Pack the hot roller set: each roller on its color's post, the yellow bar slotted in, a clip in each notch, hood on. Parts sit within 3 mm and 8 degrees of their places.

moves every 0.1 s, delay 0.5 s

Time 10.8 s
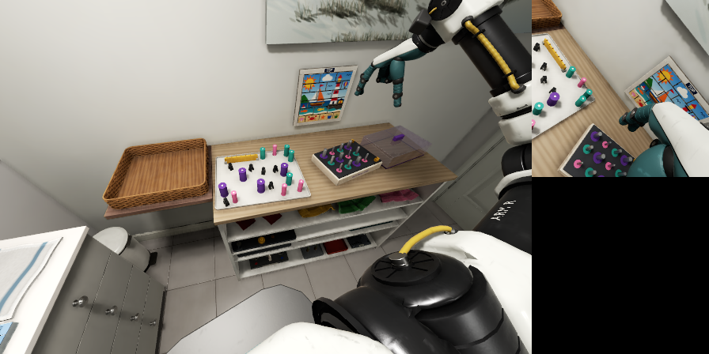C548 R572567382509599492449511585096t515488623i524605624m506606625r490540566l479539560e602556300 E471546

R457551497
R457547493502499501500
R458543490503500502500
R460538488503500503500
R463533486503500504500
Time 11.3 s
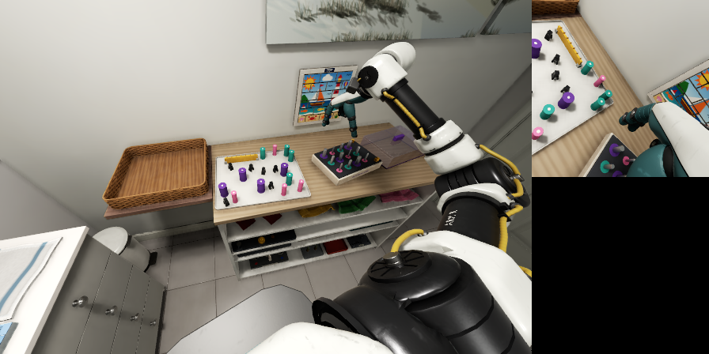C548 R554596387512599492446514583096t515488623i524605624m506606625r490540566l479539560e593581307 E471546

R466528485502501504500
R469524485502502504500
R473519486502502503500
R476515487502502503500
R481511488502502503500
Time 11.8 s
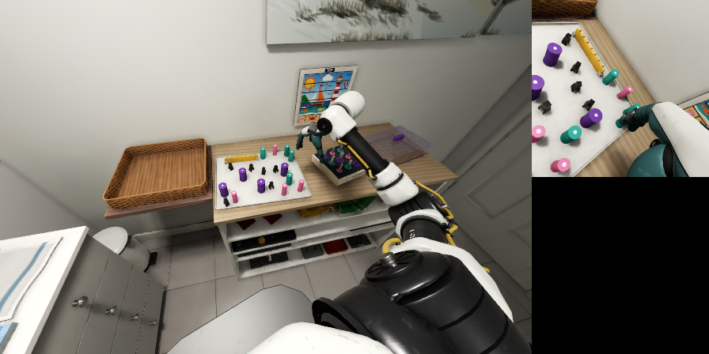C548 R532620383508600496444508583096t515488623i524605624m506606625r490540566l479539560e580604304 E471546

R484508490501502503500
R489505492501501502500
R492503495
R496501497
hold
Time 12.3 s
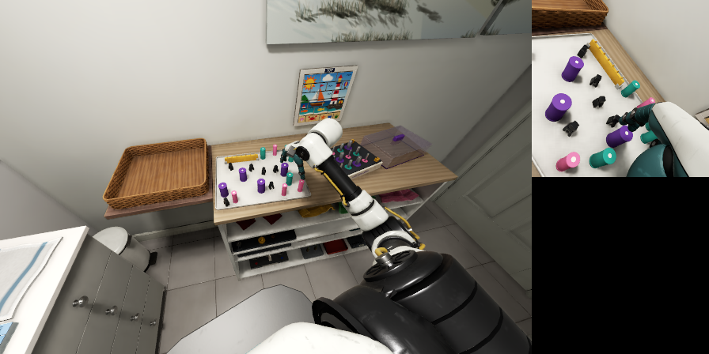C548 R520630377503600499447502585096t515488623i524605624m506606625r490540566l479539560e570618297 E471546

R499498499
hold
hold
hold
hold
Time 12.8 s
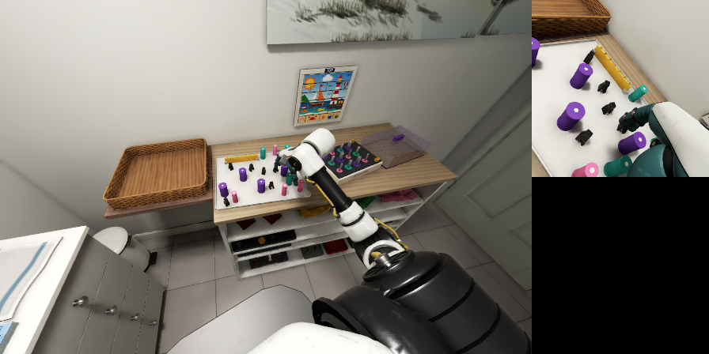C548 R516633375500600500448500585096t515488623i524605624m506606625r490540566l479539560e567622295 E471546

R498497499
R498497498
hold
R499498499500501500500
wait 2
R499508499t500510501i500486501m500489500
R499518499t500512501i500485501m500488500
R499533498t500513501i500487500m500488500
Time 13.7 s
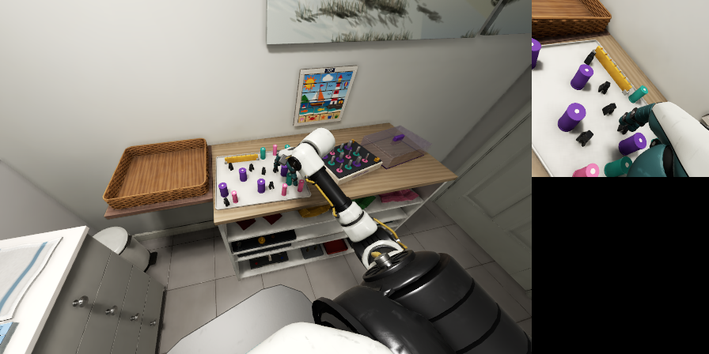C548 R516632375500600500448500585096t515488623i524605624m506606625r490540566l479539560e567622295 E471546

R499541498t500512500i500489500m500488500
R500538499t500513500i500488500m500488500
R500526499t500512500i500488500m500488500
R499512499t500512500i500489500m500488500
R499503499t500511500i500495500m500488500
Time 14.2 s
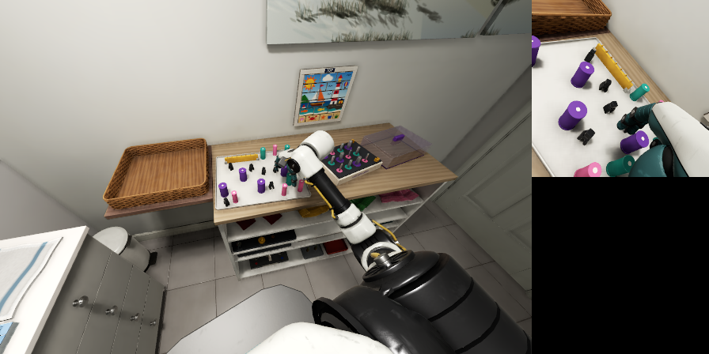C548 R516637375500600500448500586081t515498624i524592626m506596625r490540566l479539560e565624292 E471546

Rt500509500i500495500m501495500
Rt500502500i500497500m501495500
Rt500502500i500497500
Rt500507499i499496499m500494499r500500499l500500499
Rt500503500i500496500m500496500r500499500l500501500
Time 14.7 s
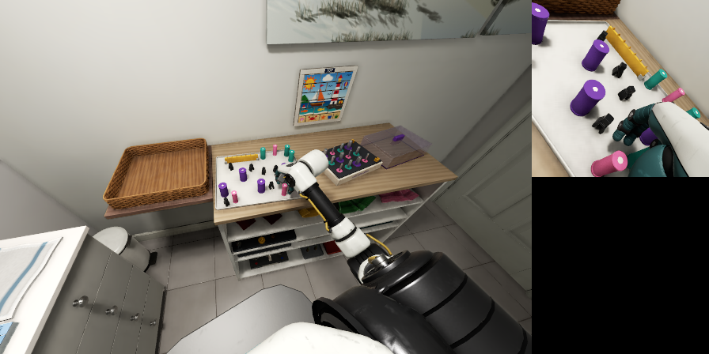C548 R516651374500600500448500586047t515515624i524575625m506578625r490540566l479539560e563628287 E471546

Rt500504500i500495500m500495500r500499500
Rt500503500m500496500r500500501
Rt500504500i500495500m500495500
Rt500504500i500495500m500495500l500499500
Rt500504500i500495500m500495500
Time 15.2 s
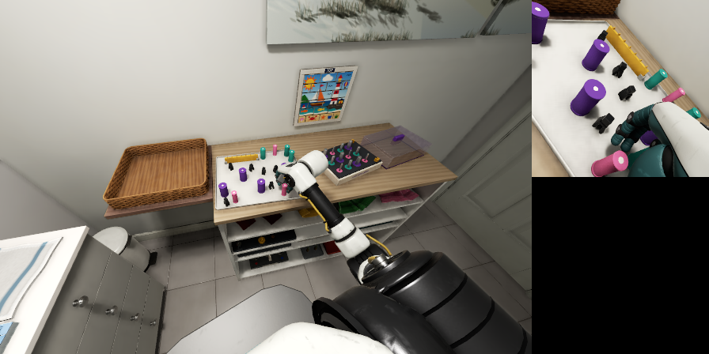C548 R516651375500600500448500586031t515524624i523570625m507570625r490540566l479539559e563628287 E471546

Rt500504500i500495500m500495500
Rt500501500i500495500m500497500
Rt500499500i500495500m499500500
Rt500504499i500499499m499498499r500500499
Rt501510497i499498498m500496498r500500498l501501498
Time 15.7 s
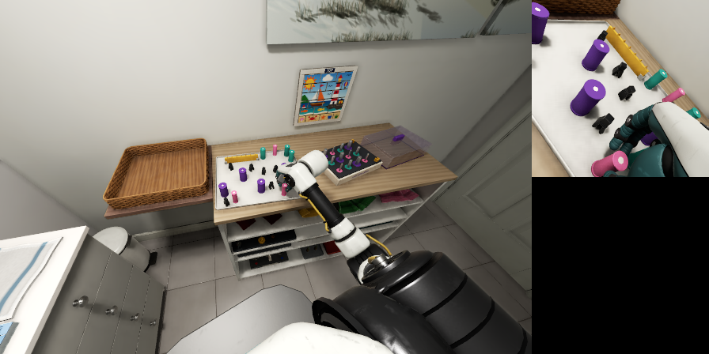C548 R516651375500600500448500586020t515528624i524563625m507563625r490540567l479539560e563628287 E471546

Rt501514497i499497499m500494498r500500497
R499495499t501511497i499496499r500500497l501501497
R499487499r500500497
R503476501500497500500i499495498r500500497l500500498
R510466504500491500500m500494497r500500497l500500498
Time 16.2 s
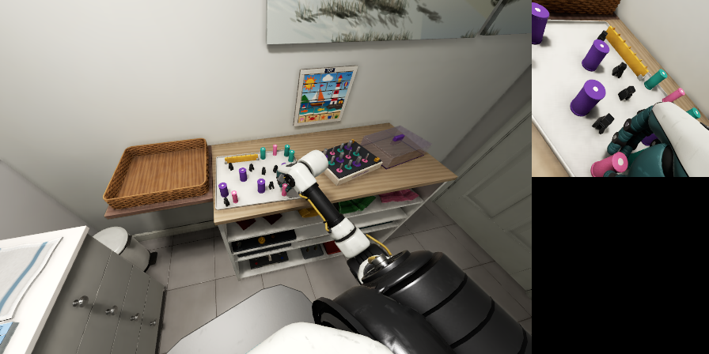C548 R516651375500600500448500586016t515528625i524559625m506561625r490540566l478539560e563628287 E471546

R520463508500485500500
R528466511500481500500m500494497r500500497l500501498
R535473512499479500500
R538480513499479501500t501512497m499493498r500501497l500501498
R540484515500480501500t501514496i499495498m499493497l500501498
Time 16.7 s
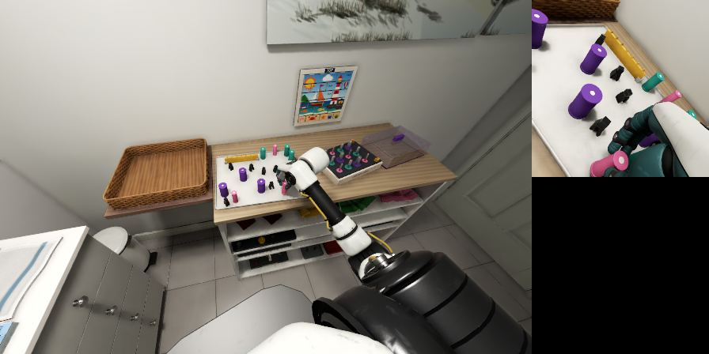C548 R517645375500600500446500584014t516531624i524559625m506561626r490540562l479540556e569624291 E471546

R542486517501482501500i499494498
R545487518500486501500r499501499l500501498
R550488520500492500500
R553488520500497500500r500501499
R555488521t500512497i499496499r500501499
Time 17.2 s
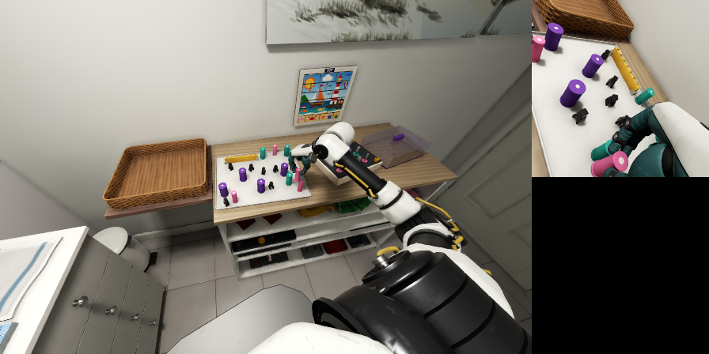C548 R532632381500600499422501562014t516531624i524559625m506561625r490541558l478541553e592595299 E471546

R556489521t500509498i499497499m500494498
R554493520t500510498i499496499r500501499
R544499516t500512497
R530506511t500514496i499495498m500493497
R514509504i499494498m500492496
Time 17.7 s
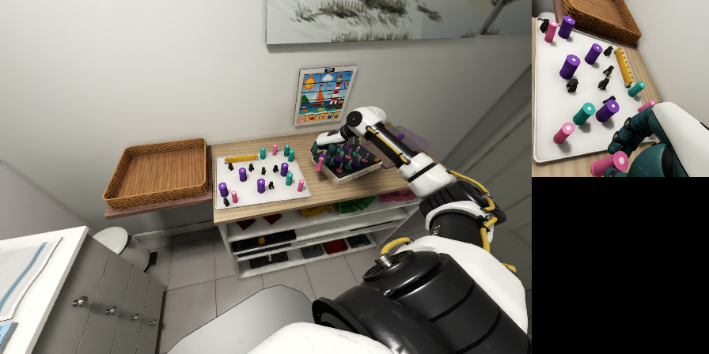C548 R557627391499600500413500549014t516531624i524559625m506560625r490542557l478542551e594585304 E471546

R504506500
Rt500509497i500497499m500494497
hold
hold
hold
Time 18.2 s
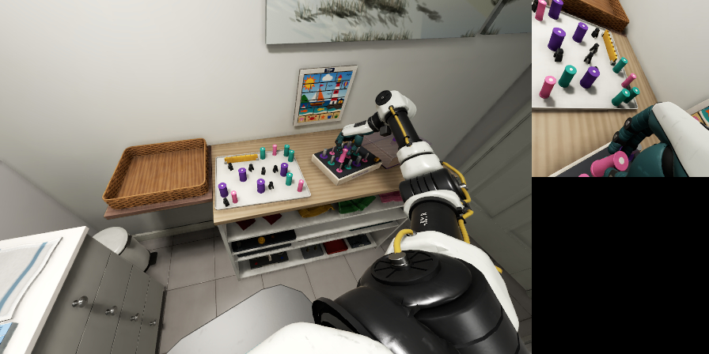C548 R578626400499600500413499549014t515531624i523559625m506561626r490543556l478542551e584586313 E471546

hold
R499498497
hold
R499497497
hold
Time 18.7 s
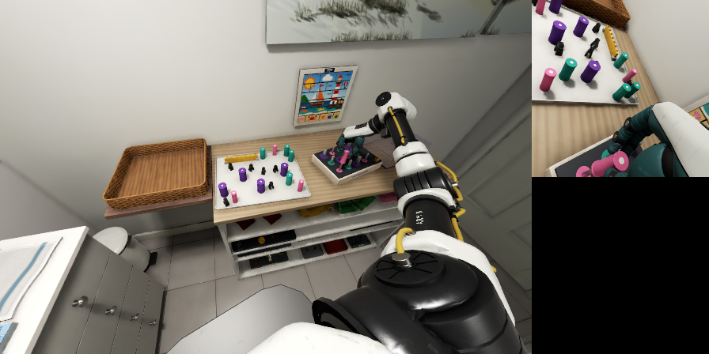C548 R579627400500600500413500549014t515530624i524559625m506561625r490543556l478542551e583586314 E471546

hold
hold
R500500497501500499500
R499502497502500499500
R499505497
R498508497
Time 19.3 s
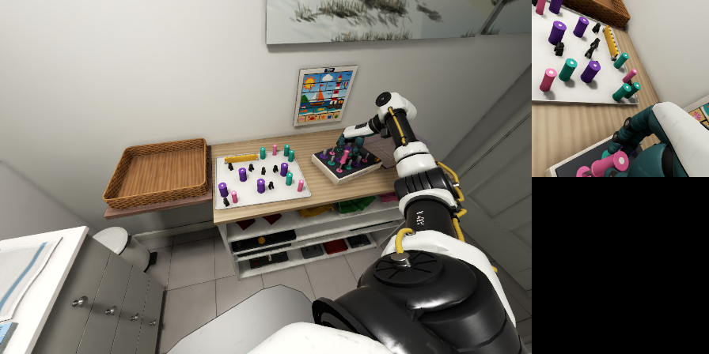C548 R579627400500600500413500549014t515530624i524559625m506561625r490543556l478542551e584586313 E471546

R499513497
R499517498
R499518498
R499517498
R499514498t501510498
R499510498
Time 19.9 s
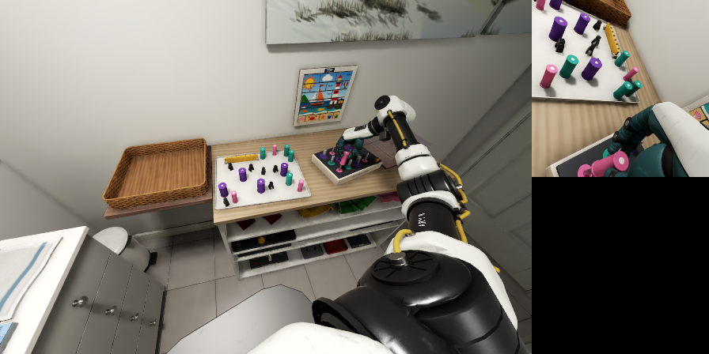C548 R579630399501600501413500549014t515530624i524559625m506561625r490543556l478542551e585587312 E471546

hold
hold
Rt501511497i499496499m500493498
Rt501513496m500493497
Rt501514496i499495499m500492497
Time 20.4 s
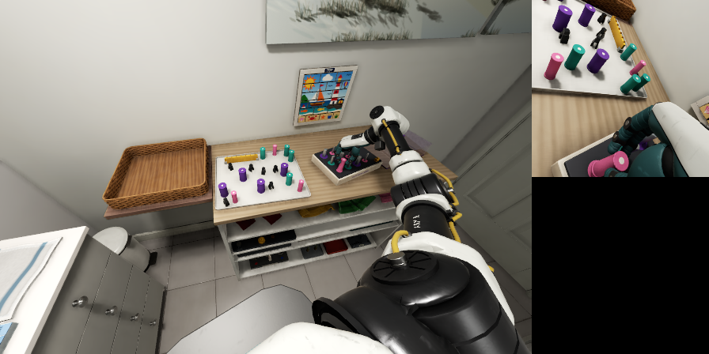C548 R579639399500600501413500549014t515530624i524559625m506561625r490543556l478542551e582590312 E471546

Rt500507498i499497499m500496498
Rt500499500i500500499m499500500
Rt500497500i500502500m500502500
R499498498t500496500i500504500m500504500
R499494498t500493500i500510500m500508500r500499502l500499501
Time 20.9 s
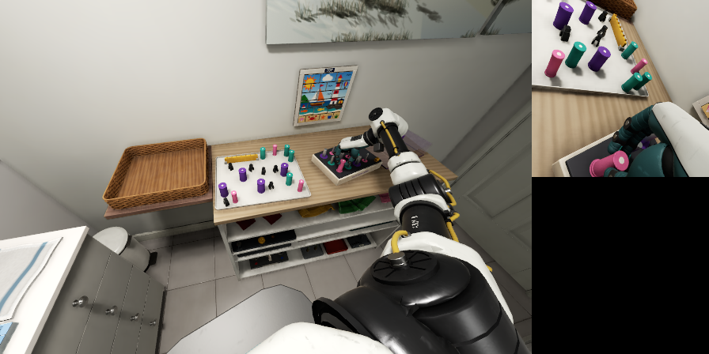C548 R579640400501600502413500549015t516530624i524559625m506561625r490543556l478542551e582590312 E471546

R499488498i500509500r500498506l501497503
R495477497t500497500r500498506l500499504
R489465496r500498504l500499503
R477464493500499500500r500500505l500499506
R462474491500498500500r500500504
R450491489500497500500
R445502489500497501500
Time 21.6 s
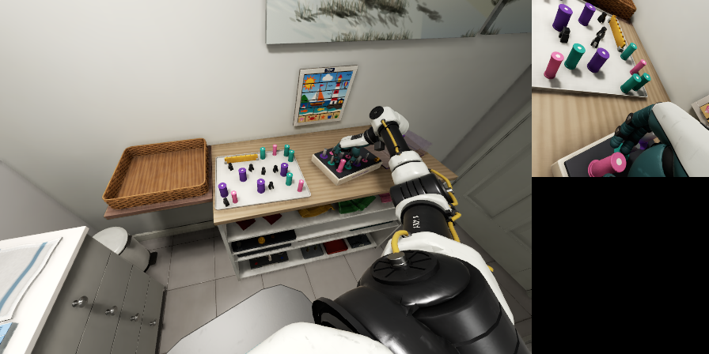C548 R579636399500600501413500549031t516523624i524569625m506569625r490541560l478540553e584589311 E471546

R446509489499497501500r500500501
R447511490
R446512490499498500500
R447513490500497500500
R448513490500497501500
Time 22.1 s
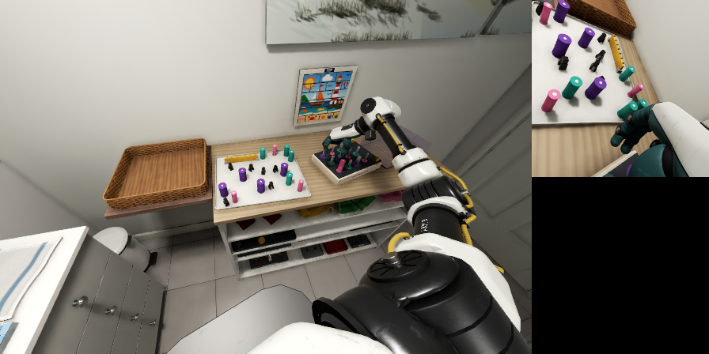C548 R560627396501600502411500546031t516523624i524570625m506570625r490540565l478539559e587590308 E471546

R451514490500498501500
R459513492499498500500
R472512494
R485507497
R495503497
